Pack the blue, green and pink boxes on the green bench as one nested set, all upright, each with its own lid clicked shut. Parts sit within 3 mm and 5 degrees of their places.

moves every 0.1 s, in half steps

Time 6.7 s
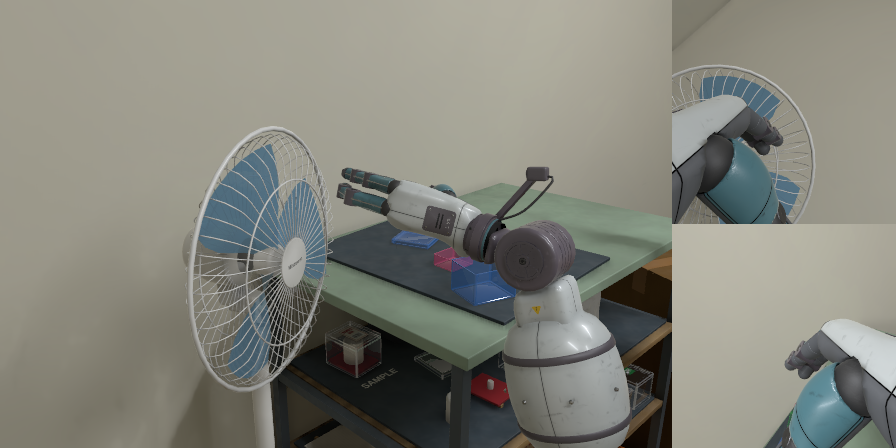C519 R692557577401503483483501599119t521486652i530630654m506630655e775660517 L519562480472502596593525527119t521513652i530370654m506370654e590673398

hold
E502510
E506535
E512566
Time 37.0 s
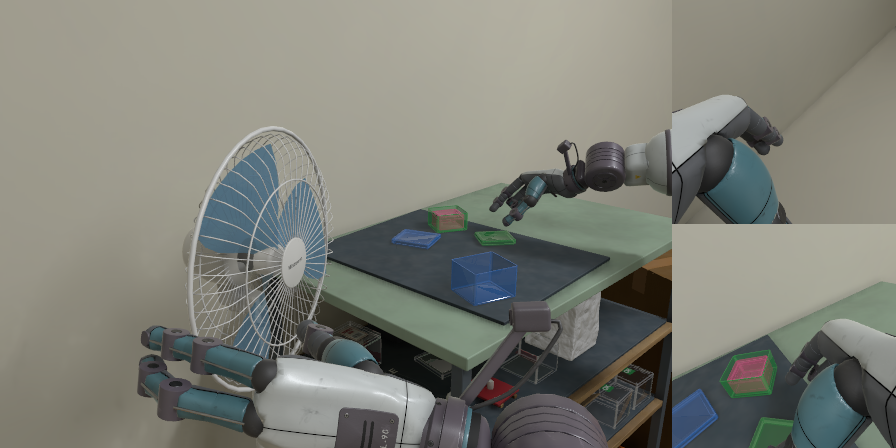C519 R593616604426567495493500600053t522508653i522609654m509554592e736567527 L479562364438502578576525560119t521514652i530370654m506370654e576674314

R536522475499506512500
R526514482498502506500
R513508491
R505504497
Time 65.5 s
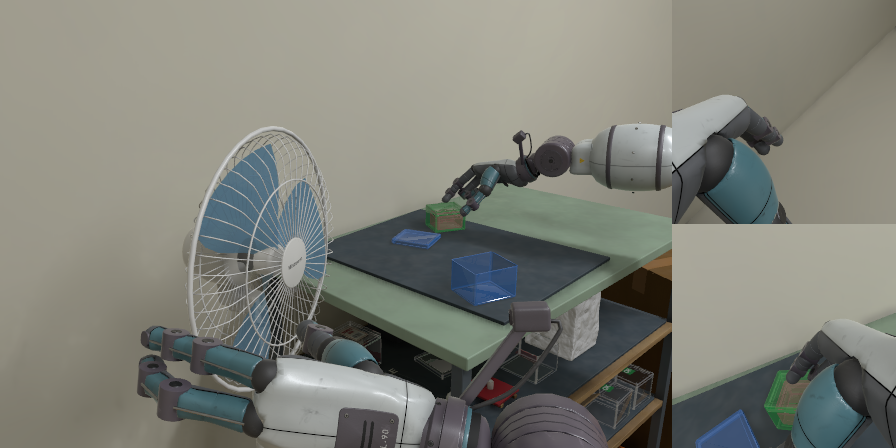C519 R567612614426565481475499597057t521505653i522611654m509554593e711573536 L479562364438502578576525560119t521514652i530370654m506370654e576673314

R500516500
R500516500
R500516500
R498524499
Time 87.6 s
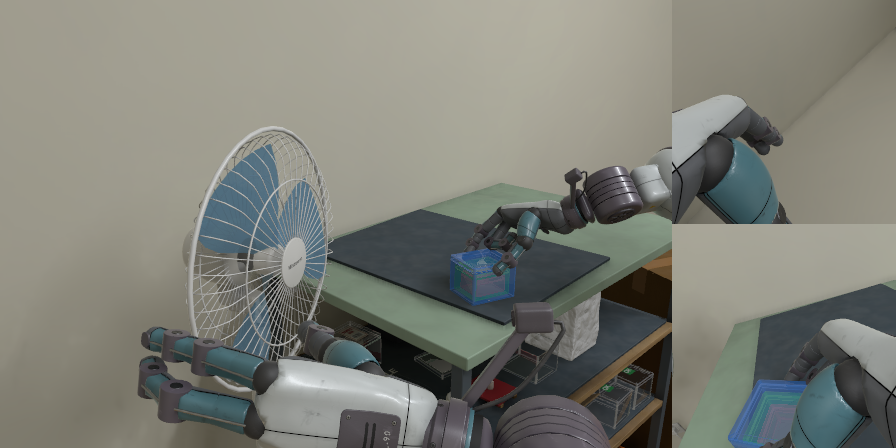C519 R567614529432568472460498592052t526509653i522606654m508556580e729569530 L479562363438502578576525560119t521514652i530370654m506370654e576673314

R496506499
R498498499
hold
hold
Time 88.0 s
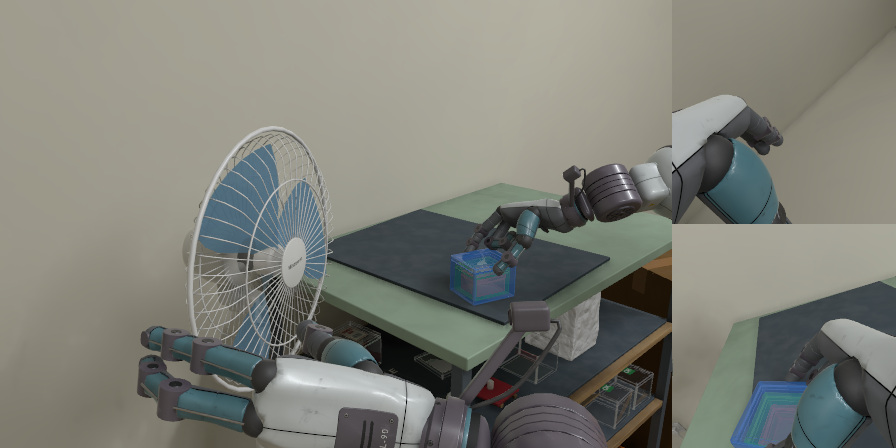C519 R566613529432568471461500592052t522509653i522606654m509556579e729569530 L479562364438502578576525560119t521514652i530370654m506370654e576673314

hold
R500494500t502533496i503467496m500500499
R500488500t502527498i502473498
R500482500t502522499i502477499
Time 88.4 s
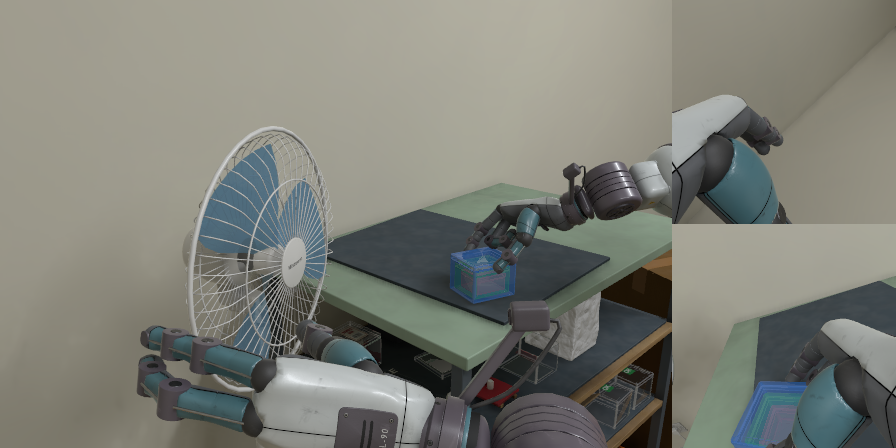C519 R566612529432567471461501592052t522509653i521607654m509556579e729569530 L479562364438502578576525560119t521514652i530370654m506370654e576673314

R500482500t502519499i502479499
R500482500t502517499i502481499
R500486500t502517499i502483499
R500490500t501515500i502484500
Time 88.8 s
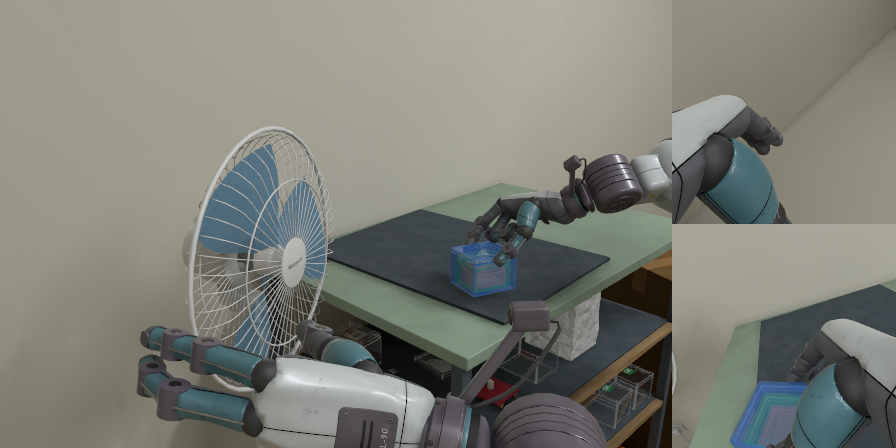C519 R566609529432567470461501592053t523508653i521606654m509556578e729569530 L479562364438502578576525560119t521514652i530370654m506370654e576673314

Ri502485500
Rt500514500i501486500
hold
R500502500i501487500
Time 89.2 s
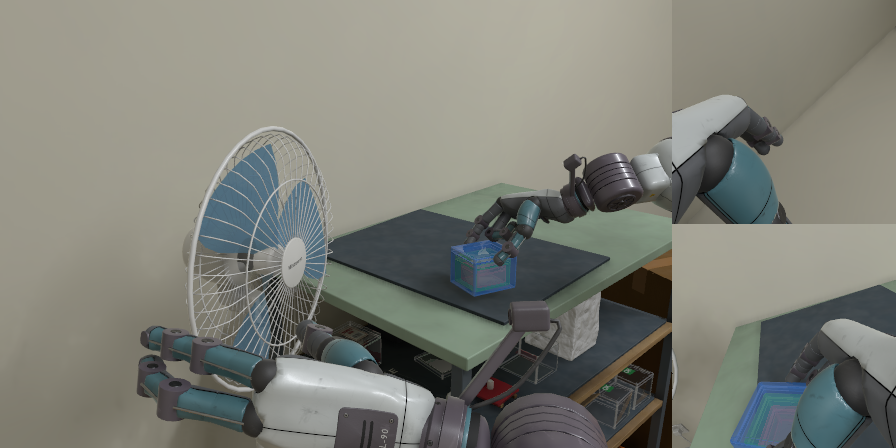C519 R566608529432567470461501592053t523508653i521607655m509556578e729569530 L479562364438502578576525560119t521514652i530370654m506370654e576673314

R500508500t501513500
R500514500
R500516500
R500516500
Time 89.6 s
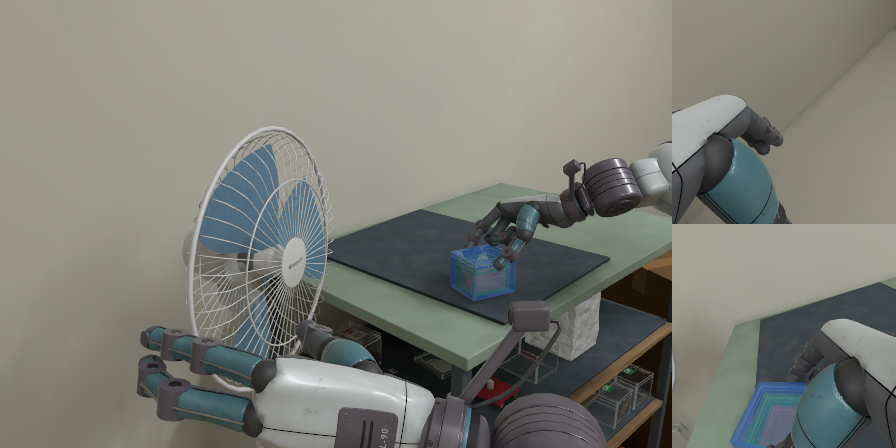C519 R566611529432567470461501592053t523508653i521607655m509556578e729569530 L479562364438502578576525560119t521514652i530370654m506370654e576673314

R500514500
R500510500
R500506500
hold
hold
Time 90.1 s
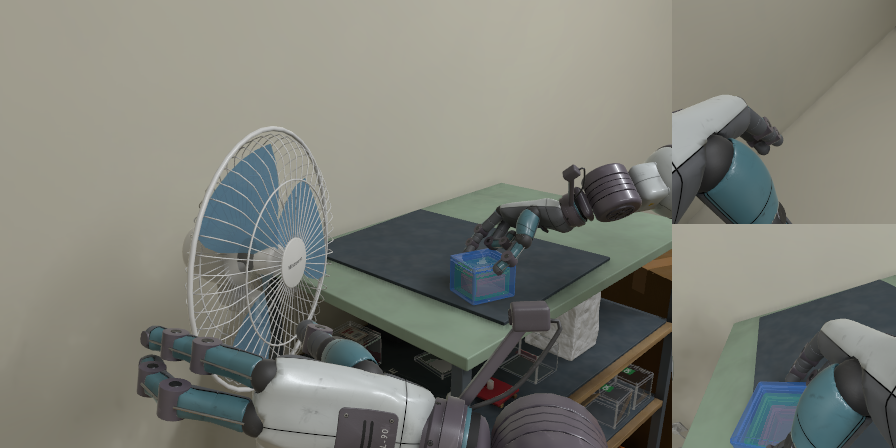C519 R566613529432567471461500592054t523507653i521607655m509556578e729569530 L479562364438502578576525560119t521514652i530370654m506370654e576673314

hold
Rt500507500i500494500
Rt499500500i499500500
Rt500499500i500501500
R499500502
R501494502t501500500i500501500
R503486503t500499500i500501500
R512472503t500495500i500505500m500500501
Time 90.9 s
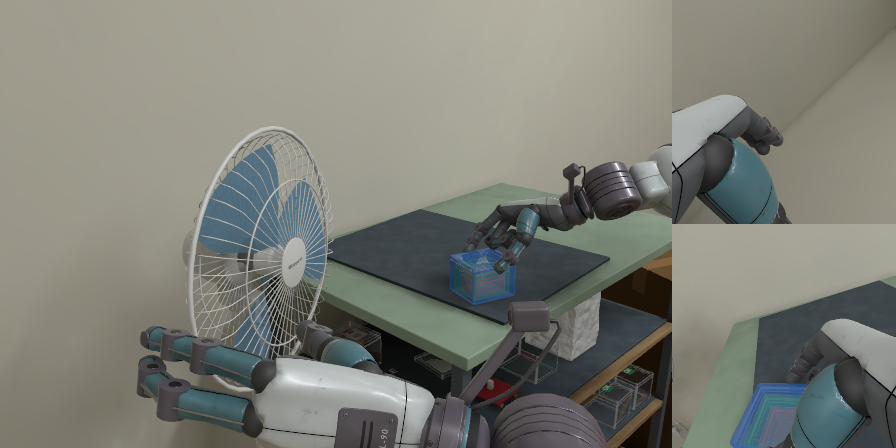C519 R566612529432567470461501592057t523505653i521609655m509556578e729569530 L479562364438502578576525560119t521514652i530370654m506370654e576673314

R521460508t499491500i500508500m500499506
R536450514t499490500i501511500m500499507
R551444520t499490500i501508501m500500507e553492473 Le500500500
R564442526t500491499i501510499m500500507
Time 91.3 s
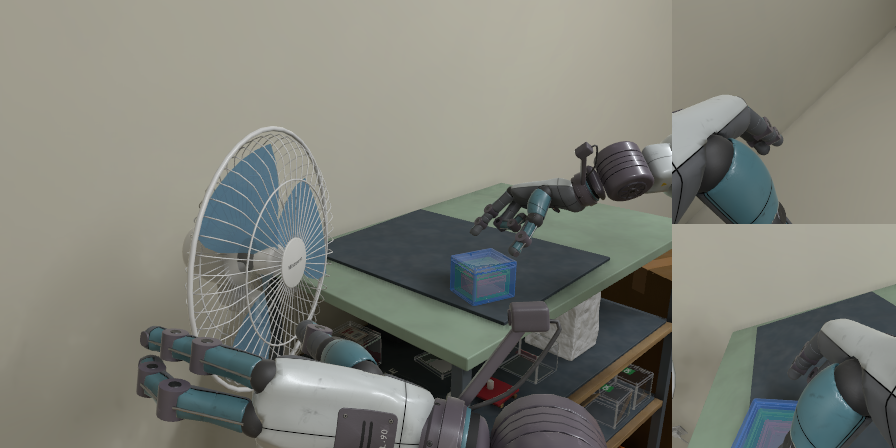C519 R573603532432567471461501592073t522494653i521620655m509555585e736567527 L479562364438502578576525560119t521514652i530370654m506370654e576673314

R571442530500500500500t499492498i500509498m500500506
R567452527t500495499i500507498m499499506
R552468520
R537478516t500499500
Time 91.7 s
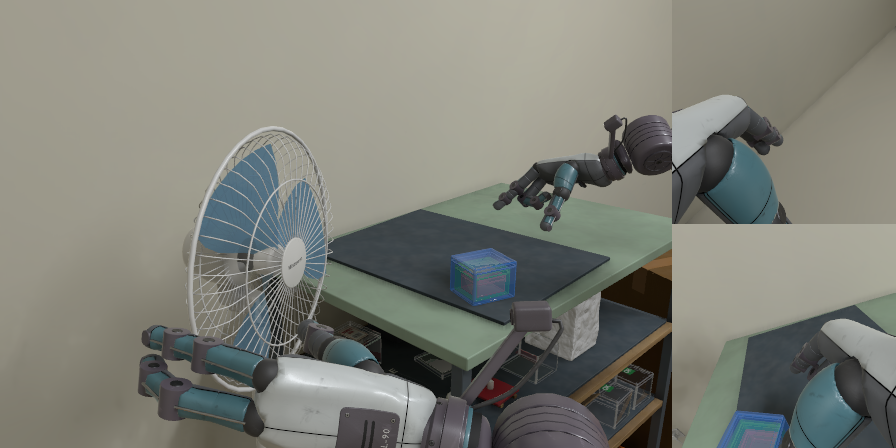C519 R586593537432567471461501592085t522486652i521629653m508554592e749565519 L479562364438502578576525560119t521514652i530370654m506370654e576673314

R525486513
R513492506
hold
hold
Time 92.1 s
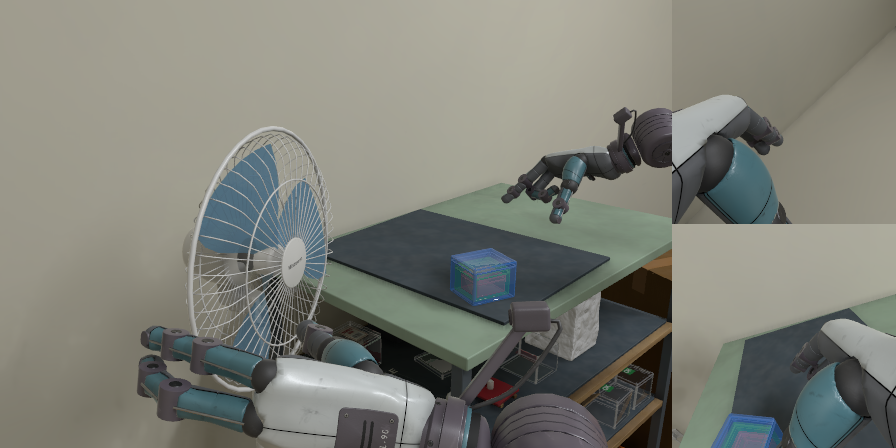C519 R589591538432567471461501592085t522486652i521629653m508554593e752565517 L479562364438502578576525560119t521514652i530370654m506370654e576673314

hold
hold
hold
hold
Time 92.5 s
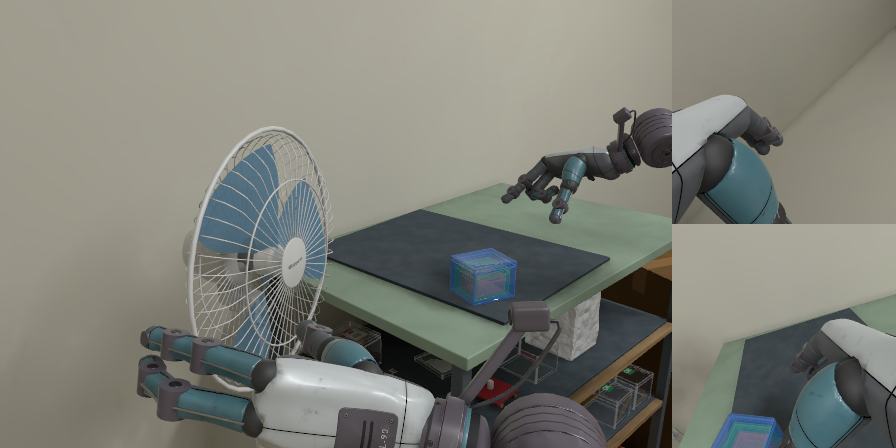C519 R589591538432567471461501592085t522486652i521629653m508554593e752565517 L479562364438502578576525560119t521514652i530370654m506370654e576673314

hold
hold
hold
hold
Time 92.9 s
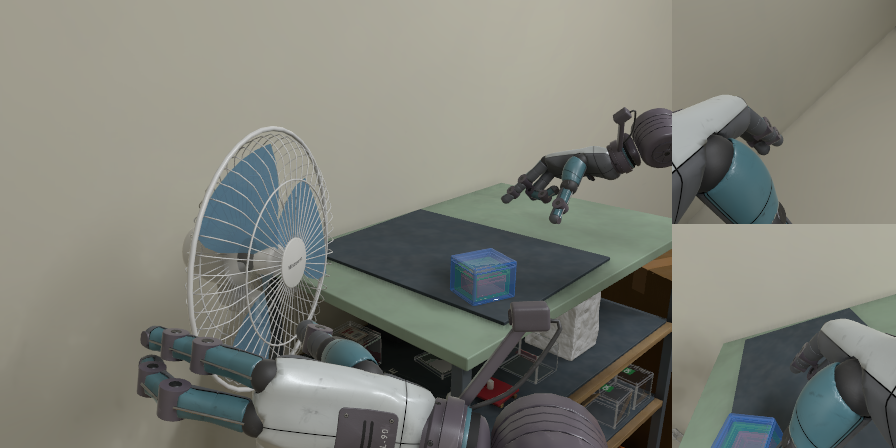C519 R589591538432567471461501592085t522486652i521629653m508554593e752565517 L479562364438502578576525560119t521514652i530370654m506370654e576673314

done
